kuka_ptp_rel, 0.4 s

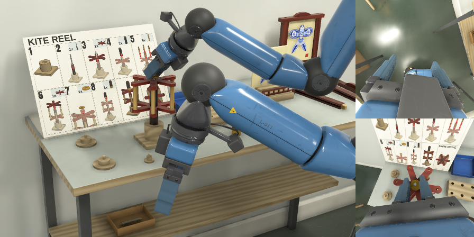R joints 6 15 103 -23 -80 -152, 628 -362 212, 55 -45 -71, -63 -78 1, 27. L joints -5 15 104 1 -104 -3, 561 171 154, 26 -4 -97, -14 -99 0, 94. Torso joints 687. Base. Camera 525 1033 675, 2 -92 -40, -100 -3 1

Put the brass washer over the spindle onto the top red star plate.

R: PTP_REL {A1 0.00, A2 -0.08, A3 -0.32, A4 -0.03, A5 0.33, A6 0.16}
R: GRIP(43.8)
